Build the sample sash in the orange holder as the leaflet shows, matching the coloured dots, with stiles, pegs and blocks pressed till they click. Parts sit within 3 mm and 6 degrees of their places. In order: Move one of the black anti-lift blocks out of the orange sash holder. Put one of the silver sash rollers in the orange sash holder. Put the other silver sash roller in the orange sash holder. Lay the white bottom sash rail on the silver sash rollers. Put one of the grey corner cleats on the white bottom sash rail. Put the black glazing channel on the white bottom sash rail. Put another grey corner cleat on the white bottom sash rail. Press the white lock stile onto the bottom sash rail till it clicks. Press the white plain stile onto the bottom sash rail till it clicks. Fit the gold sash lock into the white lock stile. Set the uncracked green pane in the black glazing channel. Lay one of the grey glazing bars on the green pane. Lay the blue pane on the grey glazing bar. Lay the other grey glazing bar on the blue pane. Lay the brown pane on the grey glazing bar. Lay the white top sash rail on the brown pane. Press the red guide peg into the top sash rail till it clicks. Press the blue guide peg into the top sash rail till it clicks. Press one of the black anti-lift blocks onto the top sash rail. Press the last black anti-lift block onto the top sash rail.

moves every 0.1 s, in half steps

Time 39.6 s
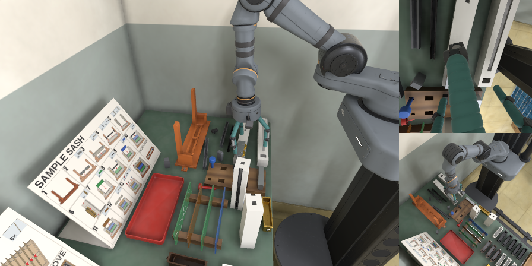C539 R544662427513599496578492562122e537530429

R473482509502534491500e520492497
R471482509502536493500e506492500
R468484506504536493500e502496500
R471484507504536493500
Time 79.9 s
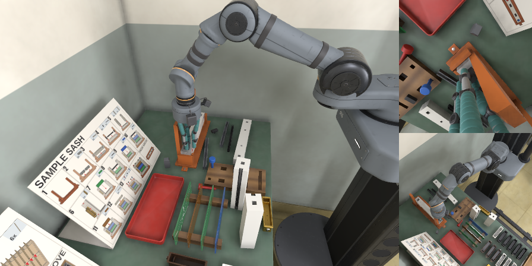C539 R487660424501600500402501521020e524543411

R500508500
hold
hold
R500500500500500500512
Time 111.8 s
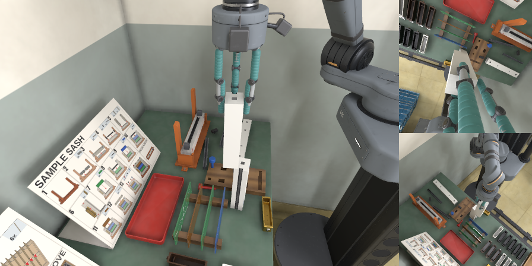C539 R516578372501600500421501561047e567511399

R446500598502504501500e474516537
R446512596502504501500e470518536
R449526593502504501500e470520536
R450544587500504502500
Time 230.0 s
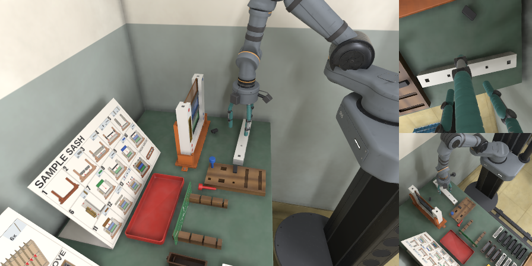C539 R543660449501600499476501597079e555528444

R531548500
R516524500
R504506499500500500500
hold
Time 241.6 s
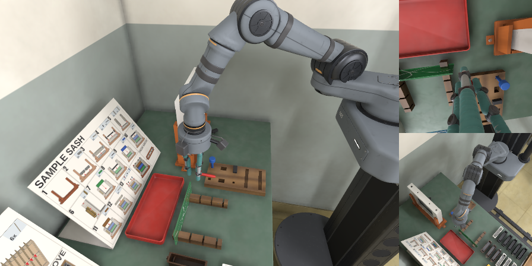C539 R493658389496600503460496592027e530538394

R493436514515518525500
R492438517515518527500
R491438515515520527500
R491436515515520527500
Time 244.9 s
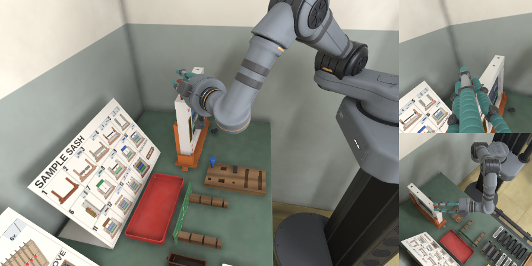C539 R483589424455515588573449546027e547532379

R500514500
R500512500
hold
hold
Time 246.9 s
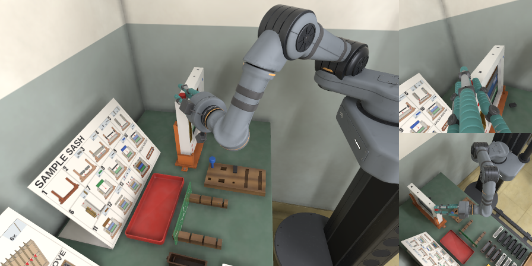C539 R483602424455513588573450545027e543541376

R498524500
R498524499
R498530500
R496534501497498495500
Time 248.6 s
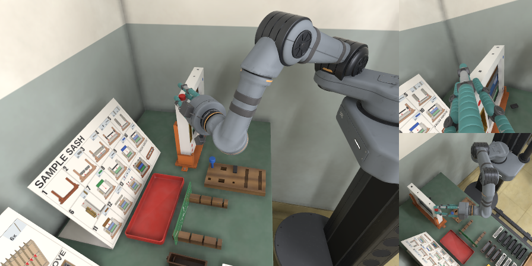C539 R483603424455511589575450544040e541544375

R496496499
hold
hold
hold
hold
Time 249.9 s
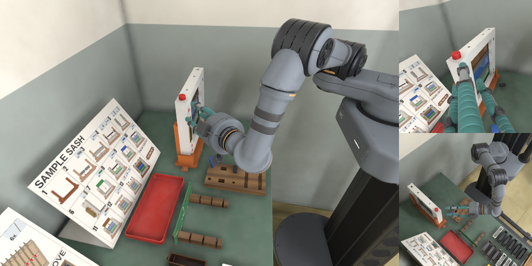C539 R495615410455522586571451550049e548545364

R540600486479500489500
R537600484479500489500
R537600484479500489500
R537600484481500488500
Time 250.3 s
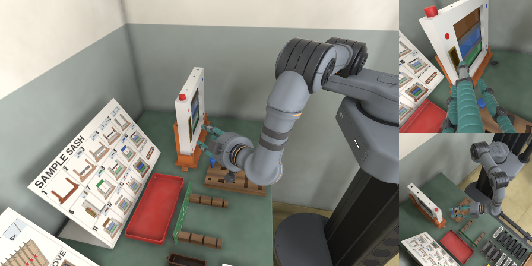C539 R503637407457538582568453557051e550553361

R535598485485500491500
R531592486490500494500
R522576490
R511556495
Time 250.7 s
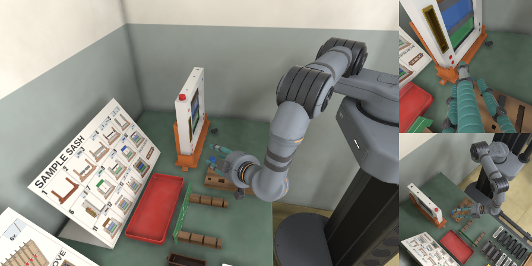C539 R510656404458544579566455560051e551566357

R504530499
R500510500
hold
hold
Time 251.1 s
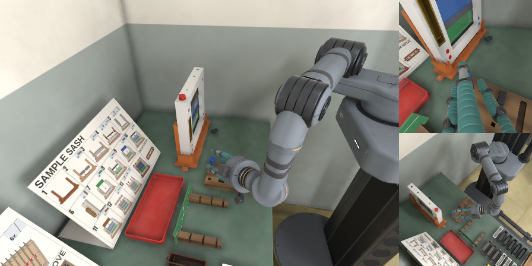C539 R511660404459545579566455560051e551569357

R495504514
R490508527502500500500
R487512532
R487512524
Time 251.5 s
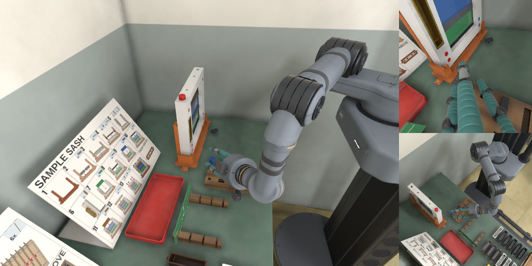C539 R509662408459545580566454560051e549571360

R493508512
hold
hold
R500500500500500500460
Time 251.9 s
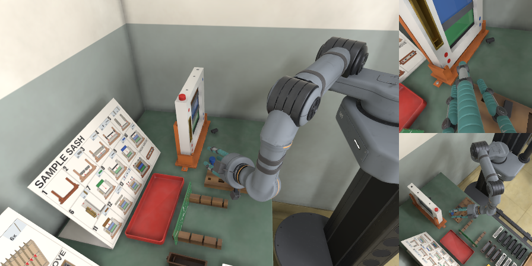C539 R508663410459545579566454560051e548572361

R500500500500500500460
R500500500500500500460
R500500500500500500460
R500500500500500500460
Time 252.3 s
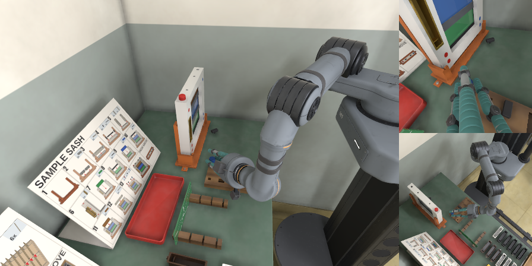C539 R508663410459545579566454560029e548572361

hold
hold
hold
hold
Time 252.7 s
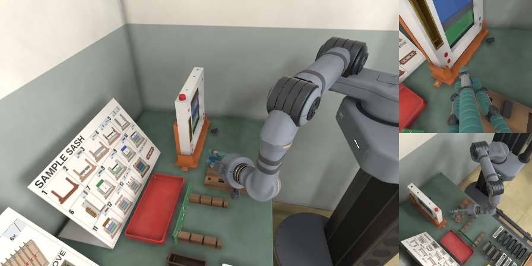C539 R508663410459545579566454560028e548572361

hold
R500472502
R500442502
R501426504
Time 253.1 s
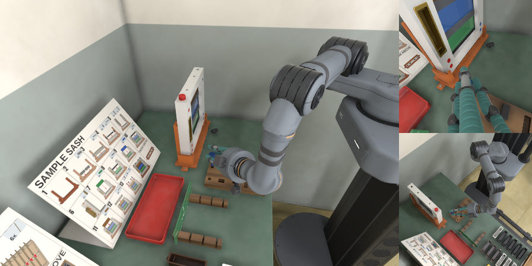C539 R508655410458545579565455561027e549566362

R501422510
R494416526
R492410543
R491404554
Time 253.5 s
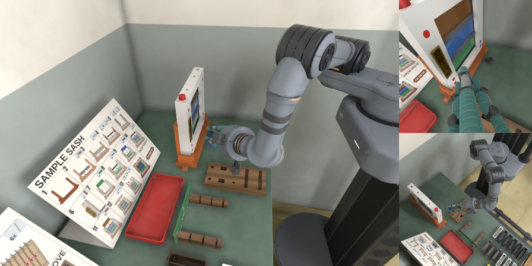C539 R507636417459546579565454561027e551548369

R491402554
R491402554500500500500
R491404554
R491404556
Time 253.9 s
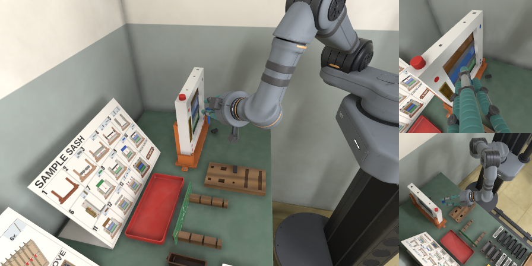C539 R505615428458547578565455562027e557530384

R491402554
R491402554
R491402554
R490406560
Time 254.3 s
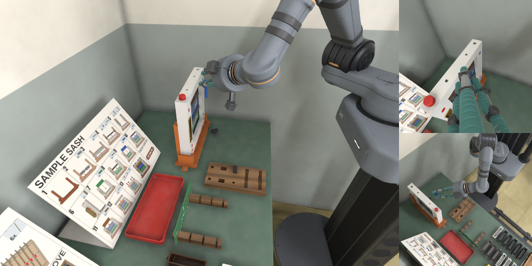C539 R503594440459547578565455561027e566515398

R488414565
R485438580
R481466598
R479490606
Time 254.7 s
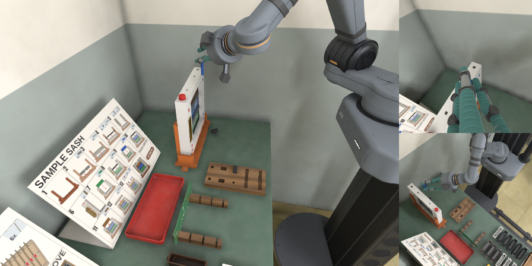C539 R500583458459546579565455561027e573509410

R480502608
R481508604
R483510595
R488518567
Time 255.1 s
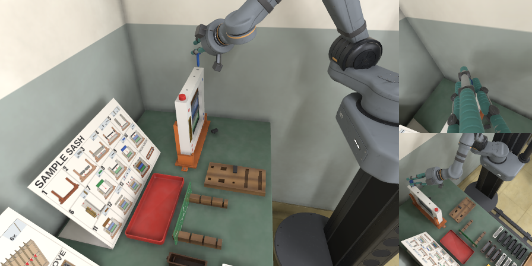C539 R496585480459546579565454560027e572512421

R493524539
R495518514
hold
hold
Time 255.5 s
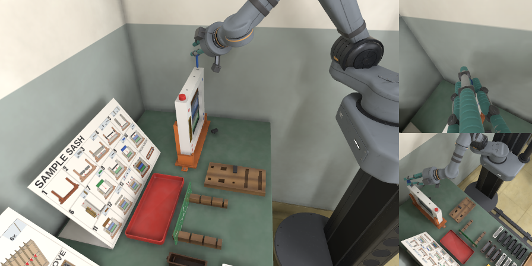C539 R495588483459546578565455561027e570514424

hold
R501506498
R501510496
R501512496
R500512498498502500500
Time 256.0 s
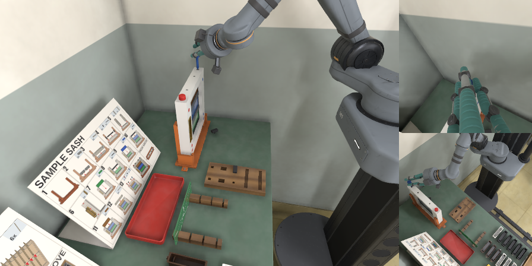C539 R496589482459546578565455561027e569514424

R500512500
R500512500500500500500
R500508500
hold
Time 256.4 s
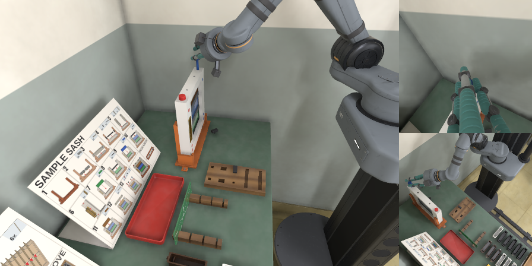C539 R496592482459546579565455561027e568516424

hold
R500512500
R500526500
R500532500
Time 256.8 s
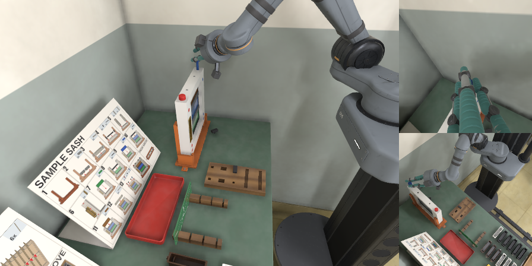C539 R496594482459547578565455561027e567517424

R500532500
R500536500
R500538498
R498540500
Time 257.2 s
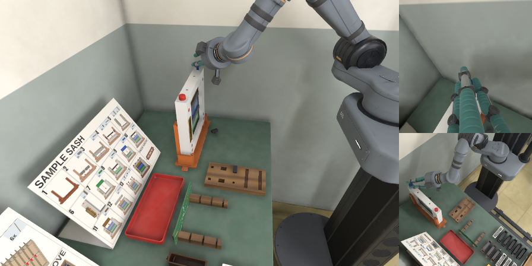C539 R496599482458545579566455560027e564520424

R498534500
R498528500
R498526500
R498526500
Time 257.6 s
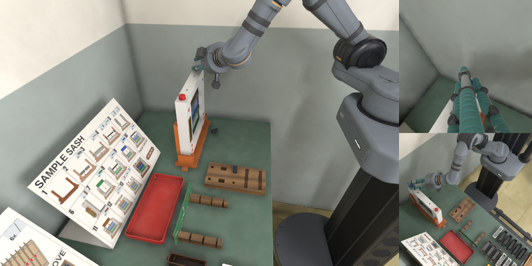C539 R496603482459545579566455560027e562522424

R498530500
hold
R498530500
hold
hold
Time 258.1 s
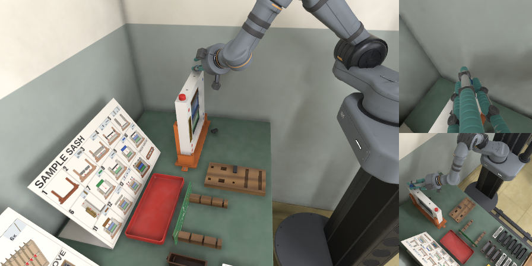C539 R496603482458544580567455559027e562523424

R498516500
R498506500
R498504500
R498504500498500499515
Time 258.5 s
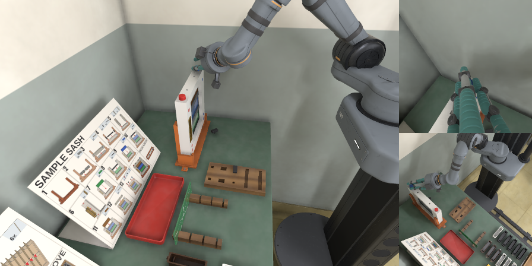C539 R496603482459546579566455560027e563522424

hold
hold
hold
R500504498
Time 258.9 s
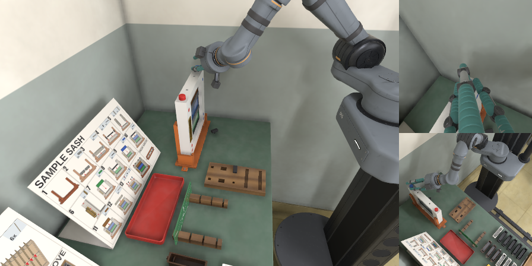C539 R496602482459546579566455560040e563522424

R500500498
R500496498
hold
R500498500
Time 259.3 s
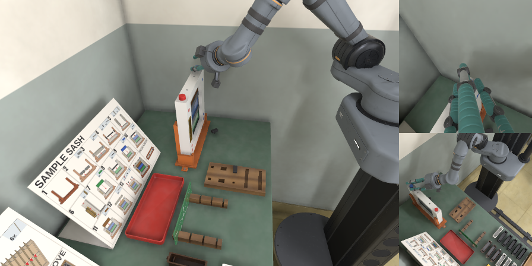C539 R496602482459546579566455561042e563521424

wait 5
R500502502
hold
hold
R512488481
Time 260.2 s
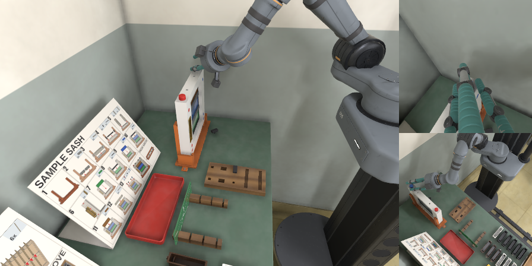C539 R496602482459546579566455561042e563521424

R525474459
R532468447498498499500
R541476448494498493500
R552504460488496485500
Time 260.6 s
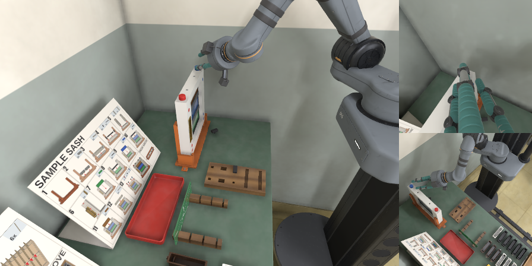C539 R503596472459549577564455562042e570514419

R560534475480492478500
R564548484477492473500
R560552485474490471500
R543562489474488471500
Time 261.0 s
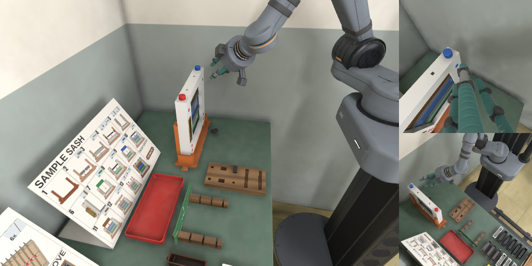C539 R516605468465567566552455573042e579509422

R524570496475488473500
R508578500473488474500
R499582502473488474500
R493584504473486476500
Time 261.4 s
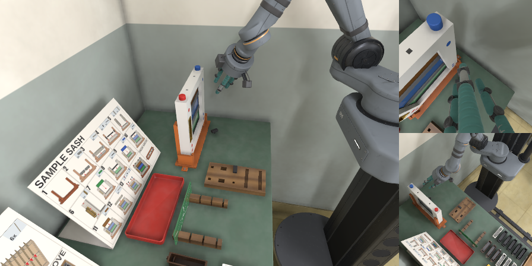C539 R519621467475584549536462585042e573512428

R492584502474484478500
R495584503474484478500
R495582503474484478500
R495578503475484482500
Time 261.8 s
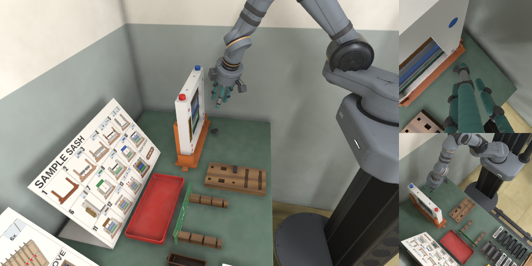C539 R518639468486595528521475595042e558519436

R495572503475486484500
R497570505475486484500
R497572503473484484500
R496566501476484487500
